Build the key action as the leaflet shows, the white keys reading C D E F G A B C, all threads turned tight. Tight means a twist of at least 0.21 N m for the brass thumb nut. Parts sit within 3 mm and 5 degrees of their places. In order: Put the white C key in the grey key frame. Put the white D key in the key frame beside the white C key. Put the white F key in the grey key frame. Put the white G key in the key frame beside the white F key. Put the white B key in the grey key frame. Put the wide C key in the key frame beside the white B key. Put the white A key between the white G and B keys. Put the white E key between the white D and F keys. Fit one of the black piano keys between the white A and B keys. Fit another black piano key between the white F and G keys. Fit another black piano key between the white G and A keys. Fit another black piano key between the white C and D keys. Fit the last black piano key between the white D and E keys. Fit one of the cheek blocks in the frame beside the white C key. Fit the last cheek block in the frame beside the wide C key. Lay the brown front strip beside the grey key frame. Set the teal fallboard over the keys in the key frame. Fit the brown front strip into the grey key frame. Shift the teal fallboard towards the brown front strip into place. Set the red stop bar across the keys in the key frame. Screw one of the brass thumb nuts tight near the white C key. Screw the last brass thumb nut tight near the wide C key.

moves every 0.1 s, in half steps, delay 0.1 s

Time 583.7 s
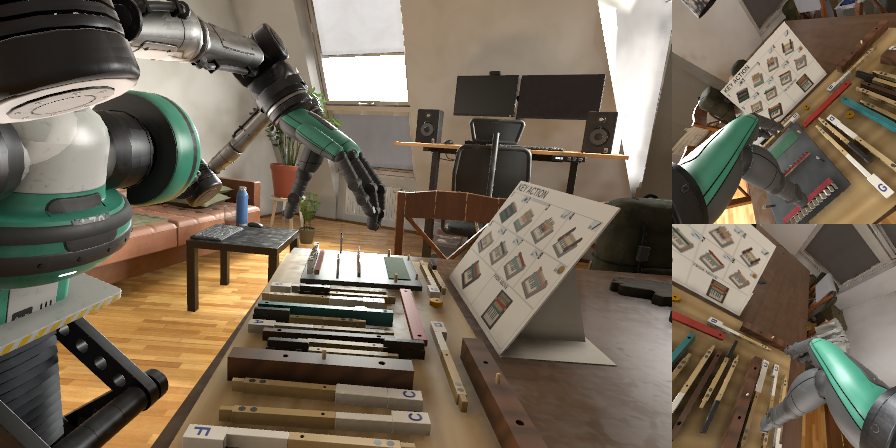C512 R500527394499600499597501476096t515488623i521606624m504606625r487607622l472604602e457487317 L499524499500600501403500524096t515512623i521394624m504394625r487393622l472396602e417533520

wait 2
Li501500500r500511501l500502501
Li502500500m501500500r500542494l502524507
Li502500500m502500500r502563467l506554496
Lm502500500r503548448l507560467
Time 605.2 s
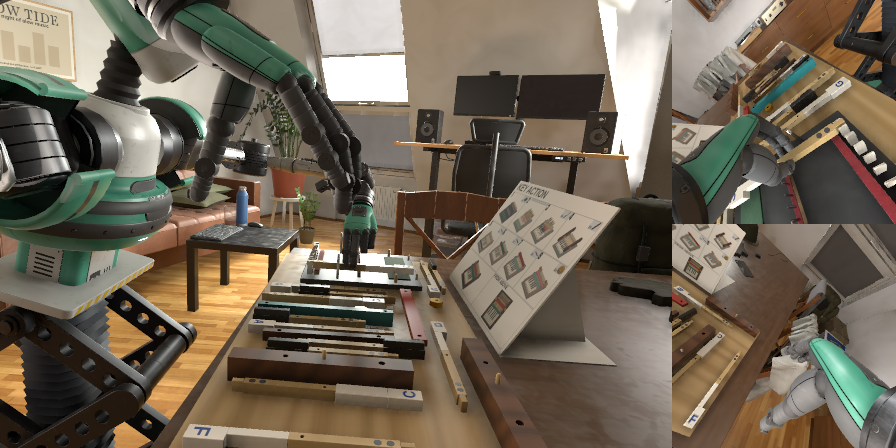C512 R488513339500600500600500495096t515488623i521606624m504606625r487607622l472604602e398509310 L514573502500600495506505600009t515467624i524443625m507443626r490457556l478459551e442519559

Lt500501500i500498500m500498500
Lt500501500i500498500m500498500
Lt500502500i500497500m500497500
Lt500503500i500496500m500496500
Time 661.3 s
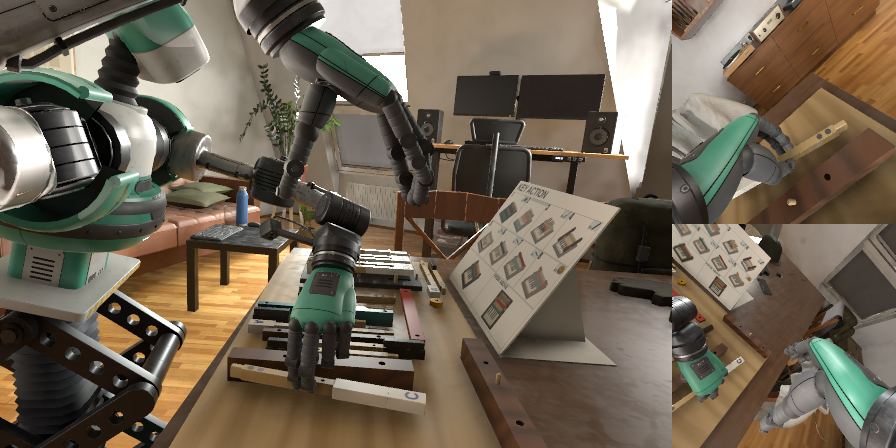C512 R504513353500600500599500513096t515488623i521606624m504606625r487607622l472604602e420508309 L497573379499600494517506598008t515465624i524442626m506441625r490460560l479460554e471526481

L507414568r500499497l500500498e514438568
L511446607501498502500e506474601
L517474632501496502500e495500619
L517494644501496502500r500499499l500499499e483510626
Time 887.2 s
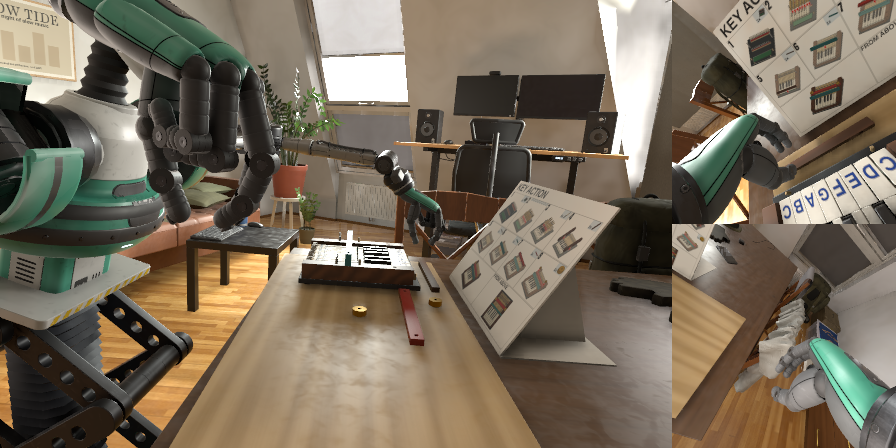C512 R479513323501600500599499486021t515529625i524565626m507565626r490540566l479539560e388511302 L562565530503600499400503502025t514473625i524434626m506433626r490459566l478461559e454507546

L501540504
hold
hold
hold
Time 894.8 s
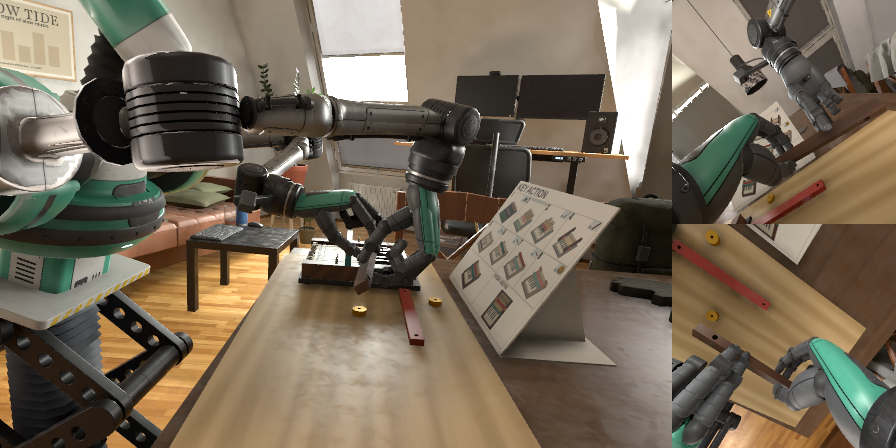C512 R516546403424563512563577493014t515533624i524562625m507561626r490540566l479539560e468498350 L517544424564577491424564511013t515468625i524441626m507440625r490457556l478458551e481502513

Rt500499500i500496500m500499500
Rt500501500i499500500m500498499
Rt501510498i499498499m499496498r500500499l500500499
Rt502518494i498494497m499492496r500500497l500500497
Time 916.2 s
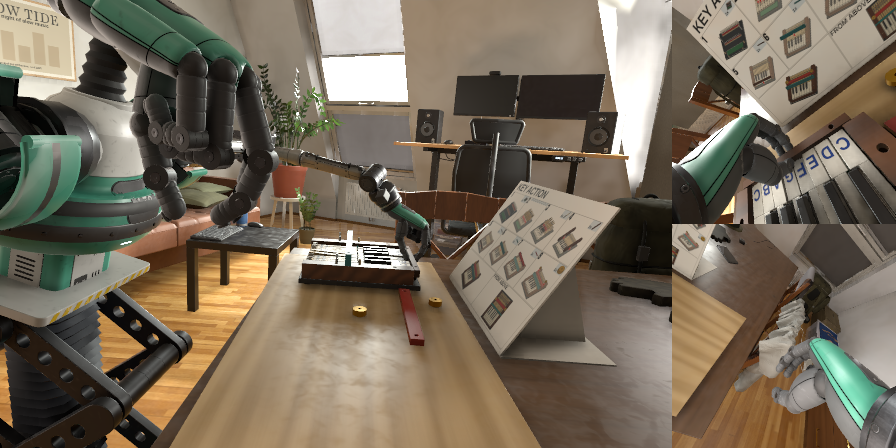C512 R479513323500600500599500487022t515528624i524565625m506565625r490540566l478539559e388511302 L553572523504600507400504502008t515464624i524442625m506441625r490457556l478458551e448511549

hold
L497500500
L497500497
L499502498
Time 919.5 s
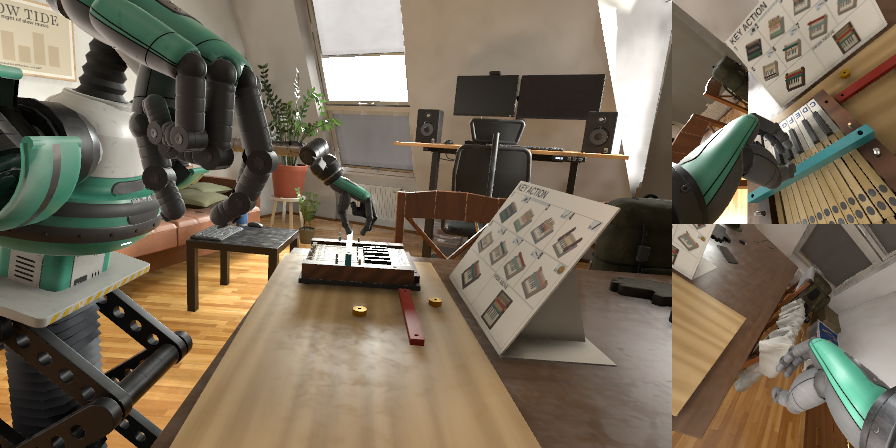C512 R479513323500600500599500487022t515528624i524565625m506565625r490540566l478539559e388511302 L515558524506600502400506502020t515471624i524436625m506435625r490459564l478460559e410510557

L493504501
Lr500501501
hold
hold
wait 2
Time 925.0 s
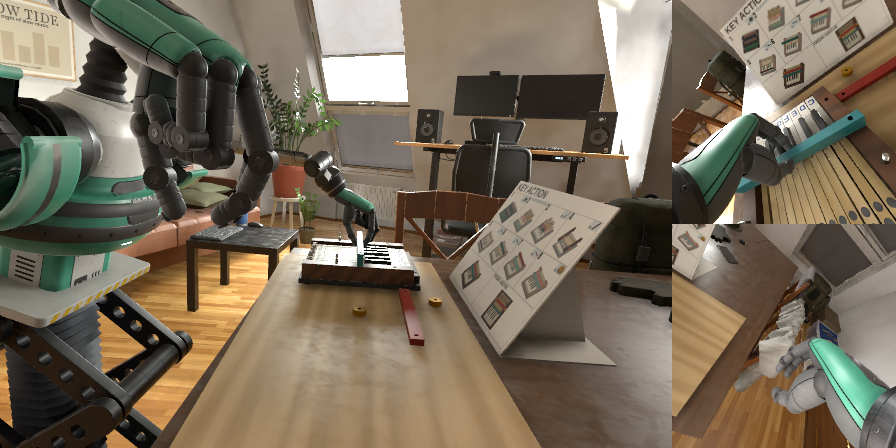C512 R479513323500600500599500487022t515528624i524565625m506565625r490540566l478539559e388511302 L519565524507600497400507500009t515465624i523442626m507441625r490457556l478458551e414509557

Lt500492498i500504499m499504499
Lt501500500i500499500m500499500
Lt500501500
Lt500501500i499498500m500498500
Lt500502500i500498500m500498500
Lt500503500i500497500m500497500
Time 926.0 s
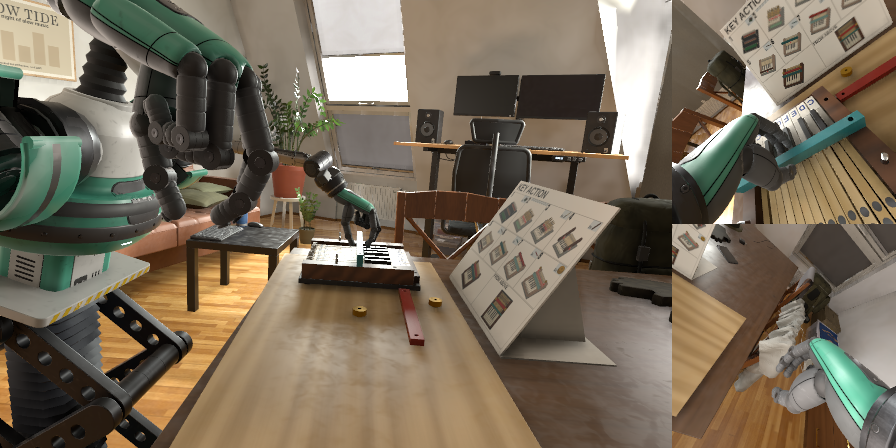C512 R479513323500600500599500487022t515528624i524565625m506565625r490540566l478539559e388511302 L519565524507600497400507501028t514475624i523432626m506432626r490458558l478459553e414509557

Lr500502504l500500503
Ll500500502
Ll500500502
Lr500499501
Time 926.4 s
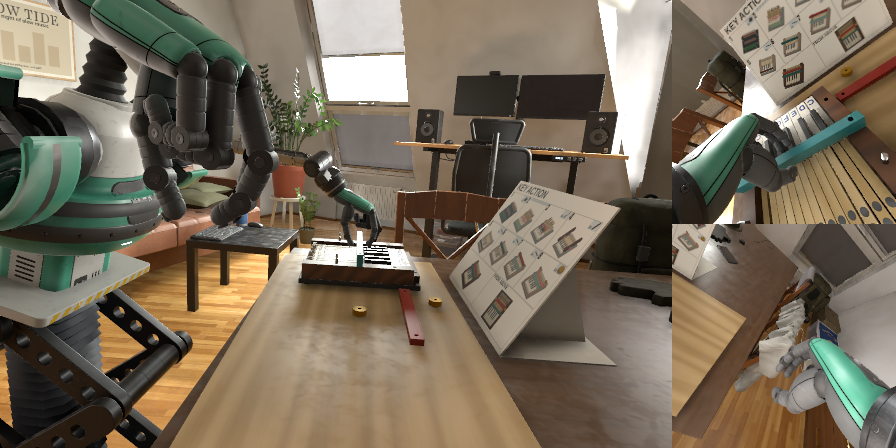C512 R479513323500600500599500487022t515528624i524565625m506565625r490540566l478539559e388511302 L519565524507600497400507501030t515476624i523431626m506431626r490461564l478461558e414509557

L500498500r500499501
Lr500499501
L500488500r500500501
L500474500r500500501
L504466486
L508468464
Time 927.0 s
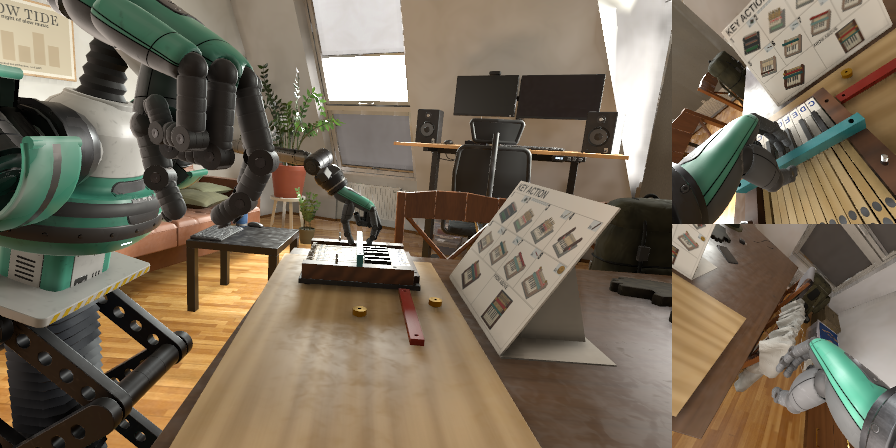C512 R479513323500600500599500487022t515528624i524565625m506565625r490540566l478539559e388511302 L519563524507600497400507501030t515476624i523431626m506431626r490460566l478461559e414509557

L516480430501502502500
L524490400
L529500379501502502500
L533500370
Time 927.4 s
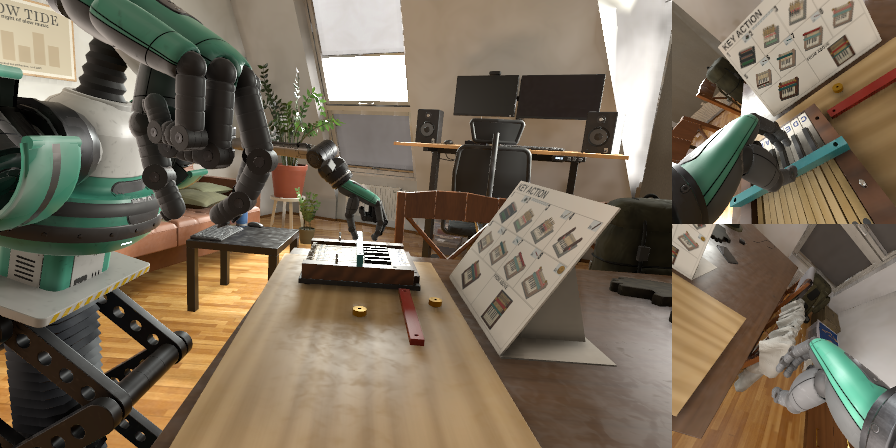C512 R479513323500600500599500487022t515528624i524565625m506565625r490540566l478539559e388511302 L523558512506600498400506501030t515476624i523431626m506431626r490460566l478461559e422509557

L533500365503502500500e620496464
L533500365503502500500
L533498365503502500500
L532502366
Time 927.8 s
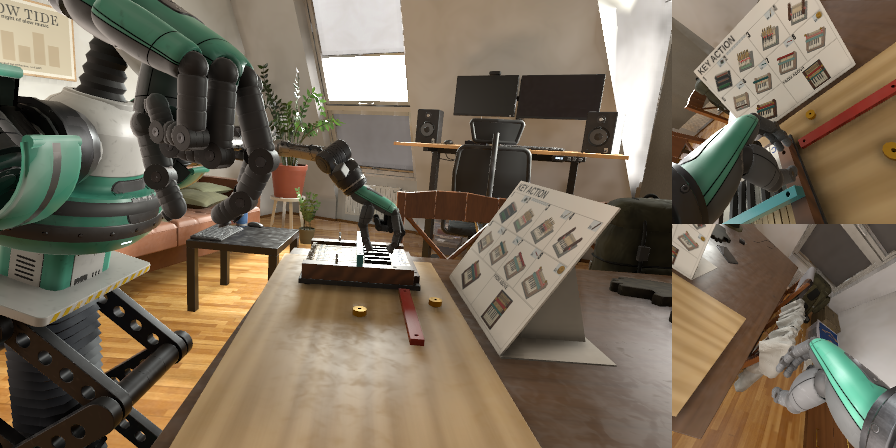C512 R479513323500600500599500487022t515528624i524565625m506565625r490540566l478539559e388511302 L530558485506600499400506502030t515476624i523431626m506431626r490460566l478461559e445509550

L534498366501502502500e609494415
L533500368e598492409
L529510379e584498405
L524528394502502499500e565510414
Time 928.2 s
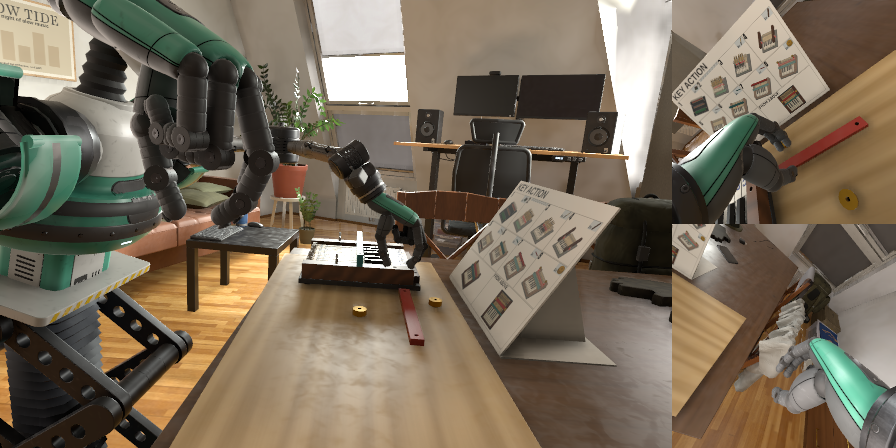C512 R479513323500600500599500487022t515528624i524565625m506565625r490540566l478539559e388511302 L537559458504600499400504503030t515476624i523431626m506431626r490460566l478461559e468508534

L516550425e544518435
L510568457
L504568483
L502552496
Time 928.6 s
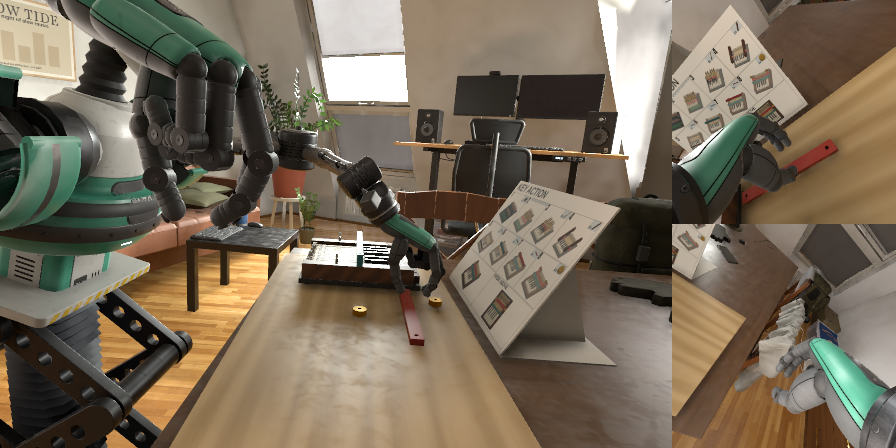C512 R479513323500600500599500487022t515528624i524565625m506565625r490540566l478539559e388511302 L541568442504600501400504504030t515476624i523431626m506431626r490460566l478461559e478511520

L500528500
L498512501
hold
hold
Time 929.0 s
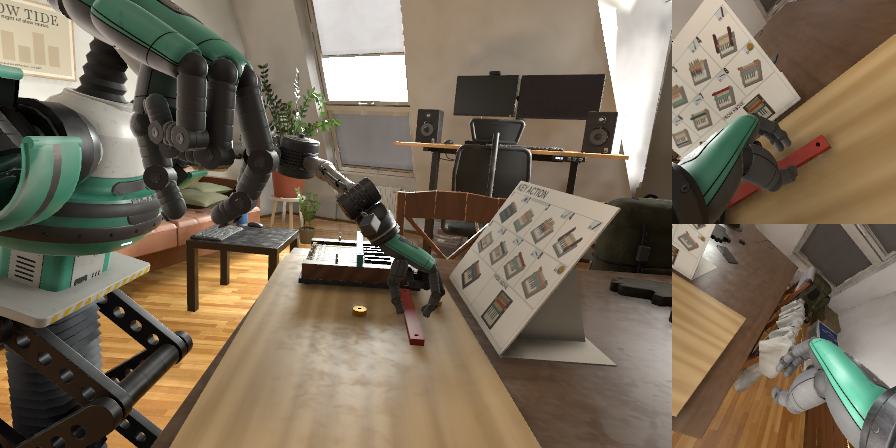C512 R479513323500600500599500487022t515528624i524565625m506565625r490540566l478539559e389511302 L541575441504600500400504504030t515476624i523431626m506431626r490460566l478461559e478514519

hold
L504508502501500502500
L505516503501498502500
L504524502
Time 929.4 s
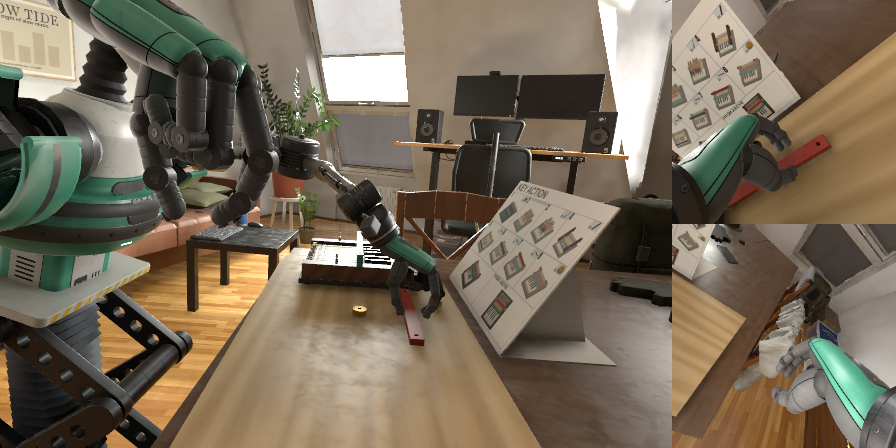C512 R479513323500600500599500487022t515528624i524565625m506565625r490540566l478539559e388511302 L542576441504600501400504504030t515476624i523431626m506431626r490460566l478461559e478515519

L501524502
L500522500
L500518500
L500512500
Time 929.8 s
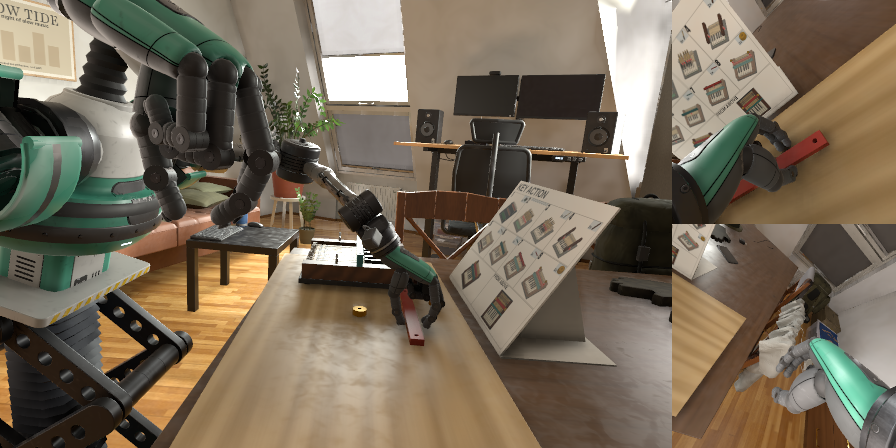C512 R479513323500600500599500487022t515528624i524565625m506565625r490540566l478539559e389511302 L542581441504600501400504504030t515476624i523431626m506431626r490460566l478461559e479517518

hold
hold
Lt500498500i500505499m500503499
Lt500496500i500507499m500506499
Lm500505500
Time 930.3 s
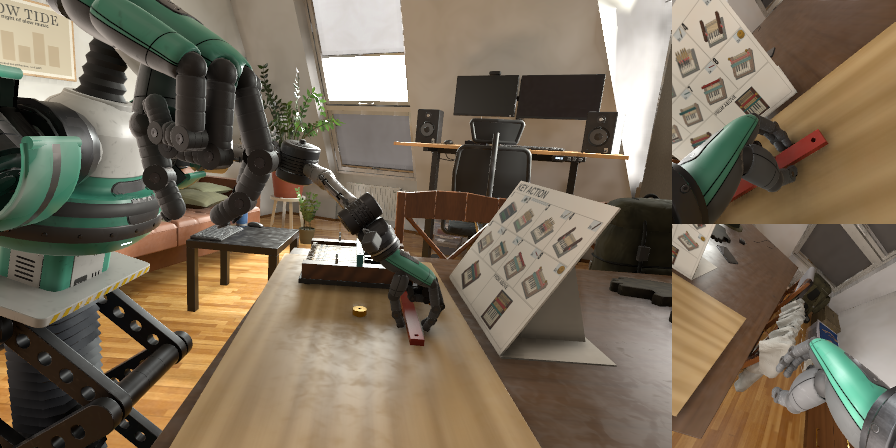C512 R479513323500600500599500487022t515528624i524565625m506565625r490540566l478539559e388511302 L542582441504600501400504504029t515476624i523432626m506432625r490460566l478461559e479518518

Lt500495500i500504500m500504500
Lt500494500i500504500m500504500
Lt500497500i500504500m500505500
Lt500494499i500501500m500501500
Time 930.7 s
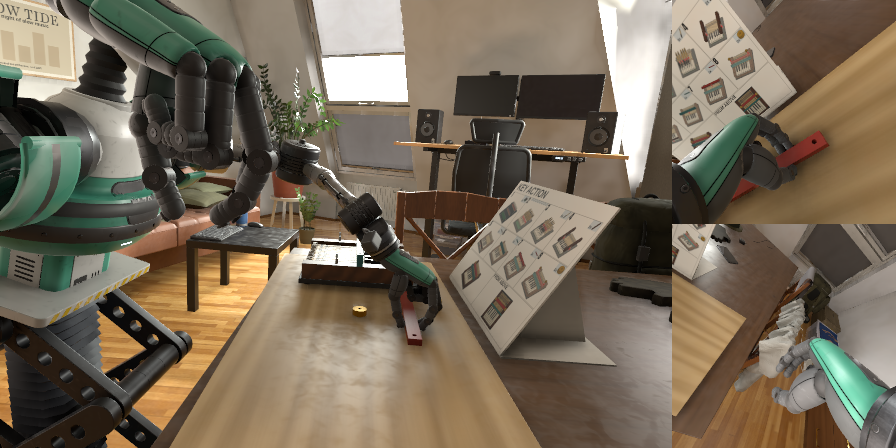C512 R479513323500600500599500487022t515528624i524565625m506565625r490540566l478539559e388511302 L542582441504600501400503504022t515475625i523438625m506437625r490460566l478461559e479517518

Lt501486496i499504498m500503498r500500498l501500499
Lt502478493i499507497m499507496r500500497l501500497
Lt502478493i499509497m499509496r500500497
L500498500i499511497m499510496r500500497l501500497
L501480502r500500497e500484500
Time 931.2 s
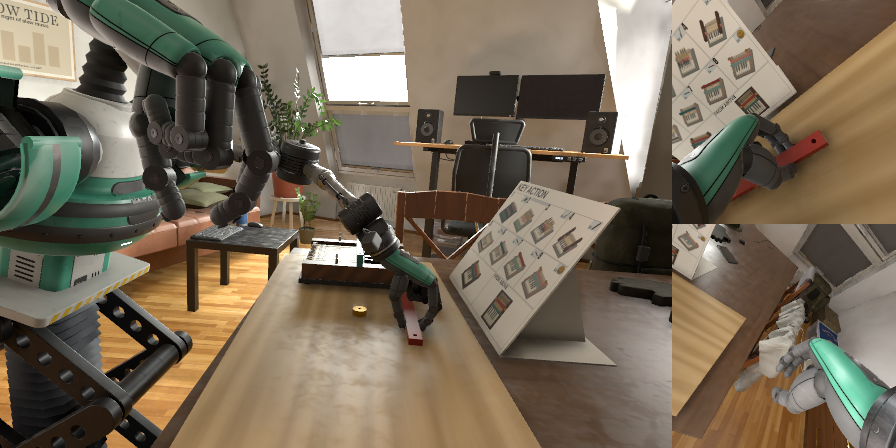C512 R479513323500600500599500487022t515528624i524565625m506565625r490540566l478539559e388511302 L542582441504600501400503504019t515472624i524438625m506438625r490460563l479461557e479518518

L501454502r500500497l500500498
L501414502r500500497l500500498
L495390507
L484386533r500499498l500499498e482452534
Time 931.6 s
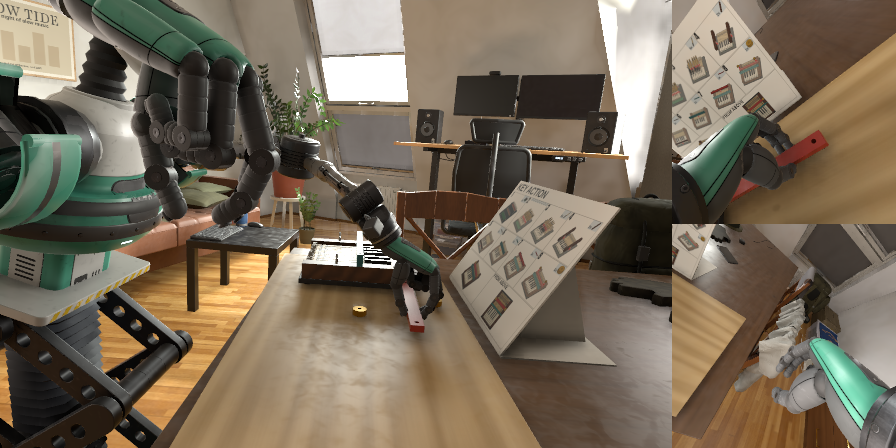C512 R479513323500600500599500487022t515528624i524565625m506565625r490540566l478539559e388511302 L542574442504600501400504503019t515472624i524439625m506438625r490460560l479460554e478514519

L466406567501500502500
L448444599504500502500
L437476619r499499499l500499499
L430496630
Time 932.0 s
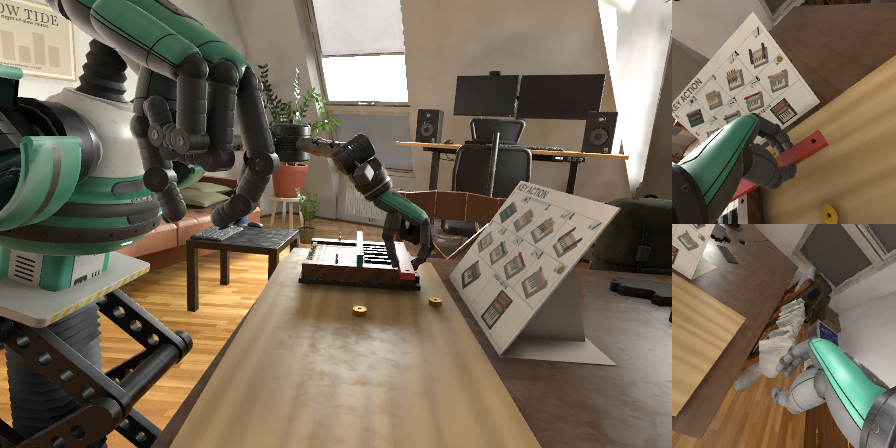C512 R479513323500600500599500487022t515528624i524565625m506565625r490540566l478539559e388511302 L536555453504600501400504504019t515472624i524439625m506438625r490460558l479459552e471506530

L429500634503498500500
L427502635504498502500r500499499
L429502634
L430500630504500502500
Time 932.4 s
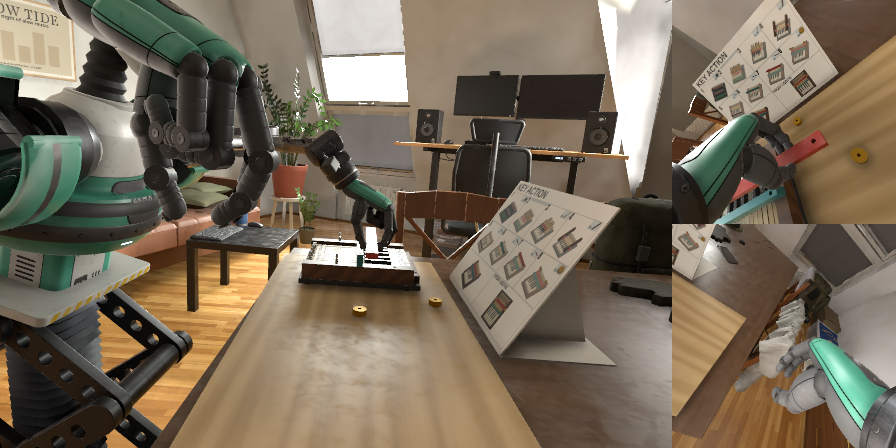C512 R479513323500600500599500487022t515528624i524565625m506565625r490540566l478539559e388511302 L522554479504600503400504503019t515472624i524439625m506438625r490459557l478459551e447508549

L435500623
L446506603e371510520
L458510579501498502500
L476522545
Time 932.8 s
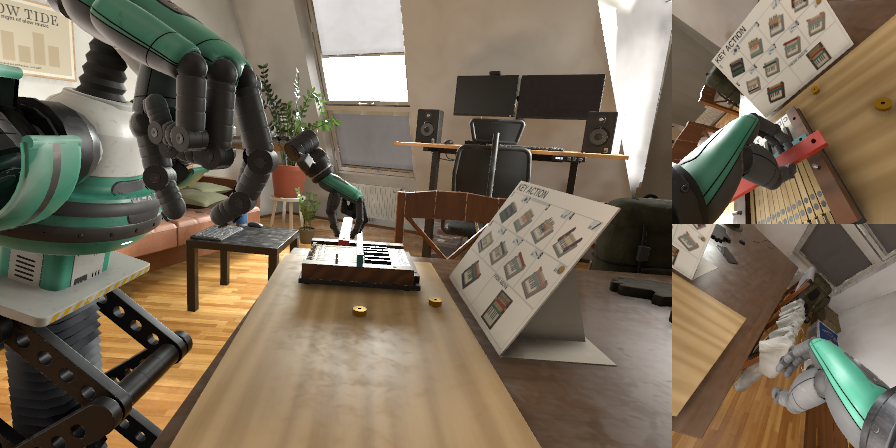C512 R479513323500600500599500487022t515528624i524565625m506565625r490540566l478539559e388511302 L509555503504600505400504503019t515472624i524439625m506438625r490458556l478459551e417509557

L489530521
L498524504
hold
hold
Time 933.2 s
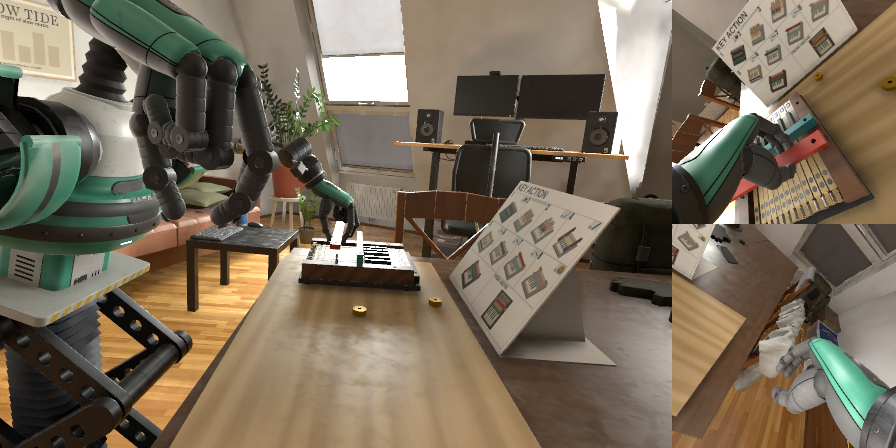C512 R479513323500600500599500487022t515528624i524565625m506565625r490540566l478539559e388511302 L505560510503600505400503502019t515472624i524439625m506438625r490458556l478459551e410510557

hold
hold
hold
L500502500499500498500
L503506500497500497500
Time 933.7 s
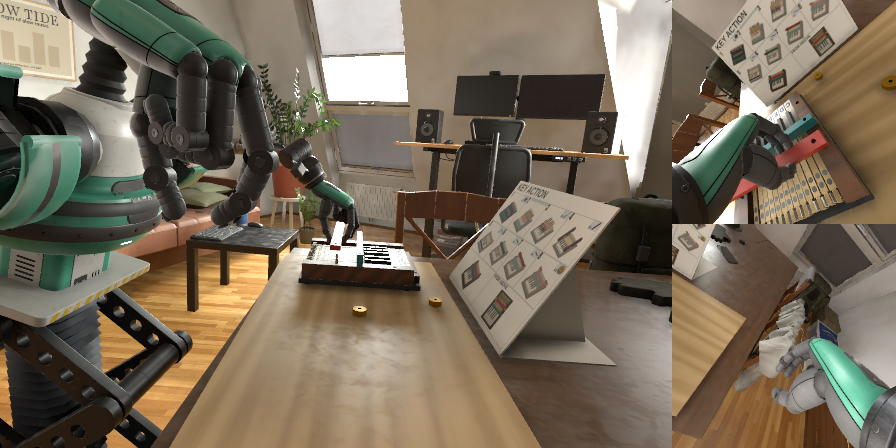C512 R479513323500600500599500487022t515528624i524565625m506565625r490540566l478539559e388511302 L505560510503600505400503502019t515472624i524439625m506438625r490458556l478459551e410510557

L503510500497498497500
L503510500497498497500
L500510500
L497508500
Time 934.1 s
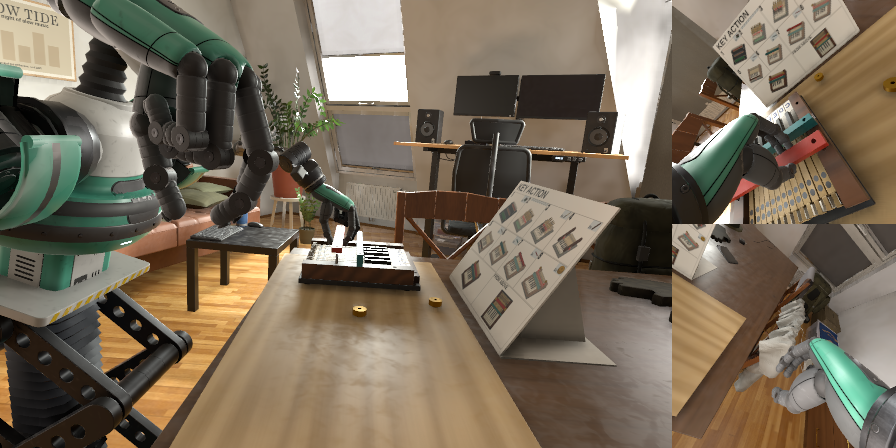C512 R479513323500600500599500487022t515528624i524565625m506565625r490540566l478539559e388511302 L506562509506600503400505501019t515472624i524439625m506438625r490458556l478459551e409510557

L499506498t502480494i498511496r500499499
L502502499
L504502502
L501502504
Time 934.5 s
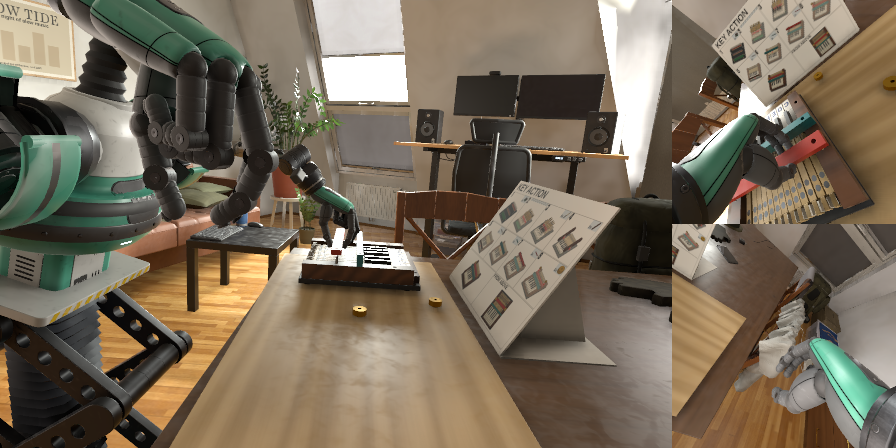C512 R479513323500600500599500487022t515528624i524565625m506565625r490540566l478539559e388511302 L506563509506600503400506501019t515472624i524439625m506438625r490457556l478459551e409510557

L498502501
L496502498
L497504497
L500508500
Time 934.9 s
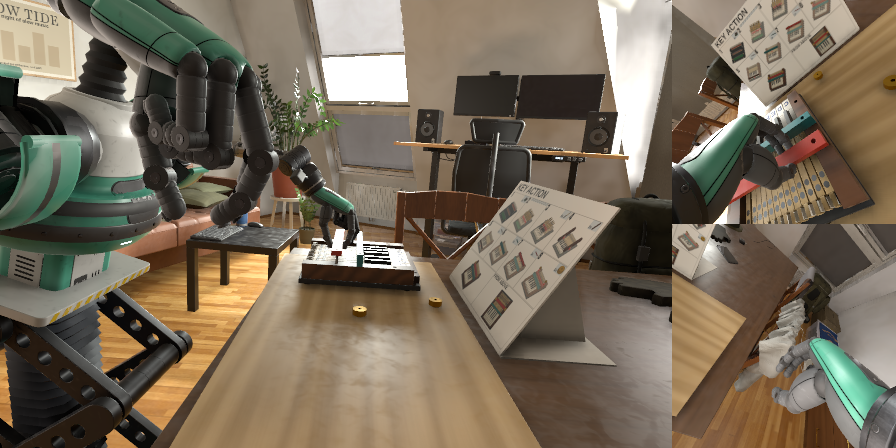C512 R479513323500600500599500487022t515528624i524565625m506565625r490540566l478539559e388511302 L506563509506600503400506501019t515472624i524439625m506438625r490457556l478459551e409510557

L502510499
L502510499
L500506500
L501504504
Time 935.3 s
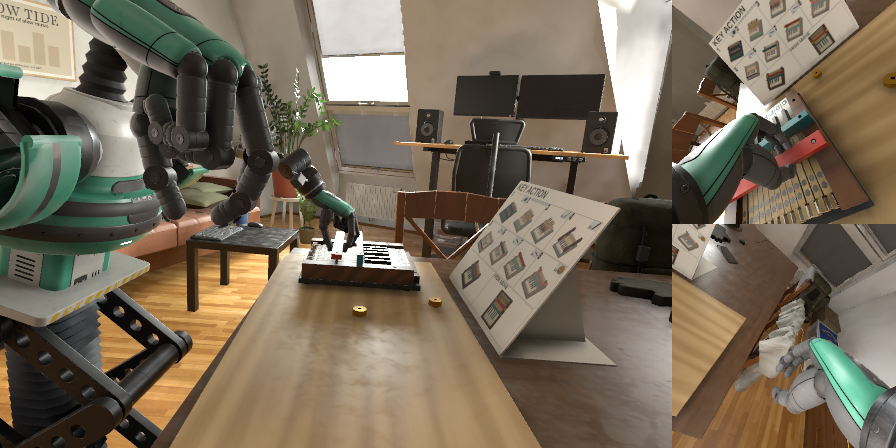C512 R479513323500600500599500487022t515528624i524565625m506565625r490540566l478539559e388511302 L506565509506600503400506501019t515472624i524439625m506438625r490457556l478459551e410510557

L498502504
L497502500
hold
L503500497
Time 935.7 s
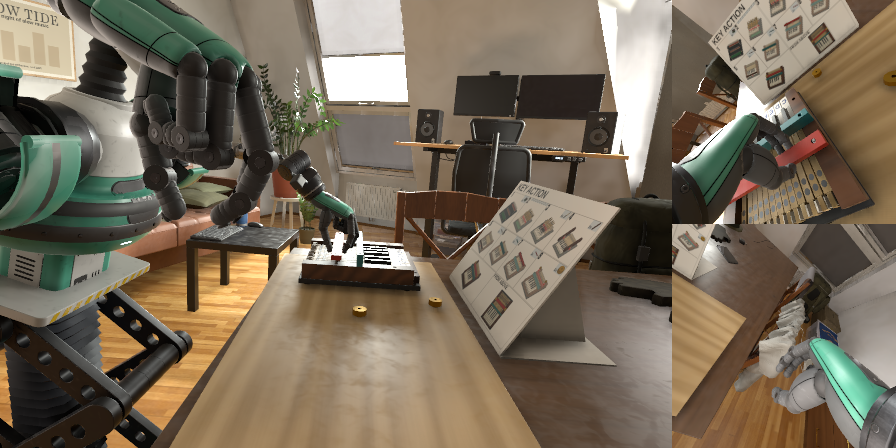C512 R479513323500600500599500487022t515528624i524565625m506565625r490540566l478539559e388511302 L506566510506600503400506501019t515472624i524439625m506438625r490457556l478459551e409510557

L503500500
L501502504
L498504504
L498506501
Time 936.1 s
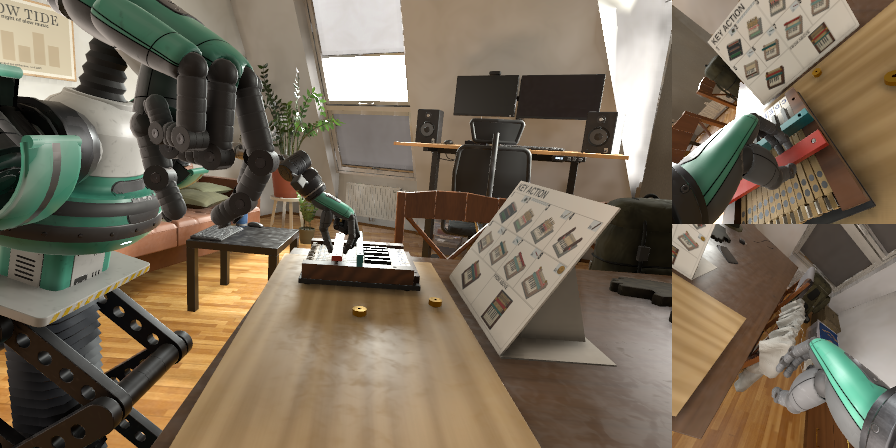C512 R479513323500600500599500487022t515528624i524565625m506565625r490540566l478539559e388511302 L506566510506600503400506501019t515472624i524439625m506438625r490457556l478459551e410510557

L499508498
L499508498
L499506498
hold
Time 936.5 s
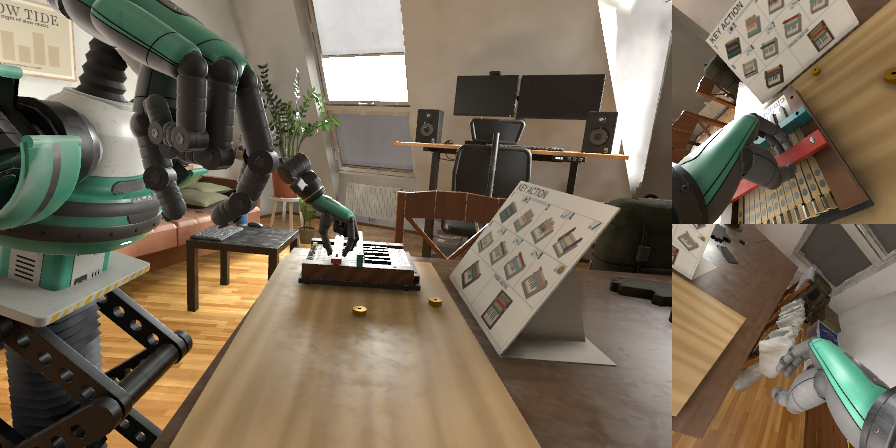C512 R479513323500600500599500487022t515528624i524565625m506565625r490540566l478539559e388511302 L506568510506600504400506501019t515472624i524439625m506438625r490457556l478459551e410510557

hold
hold
L500500500500498494500
L498498501499498487500
L497498500499498487500
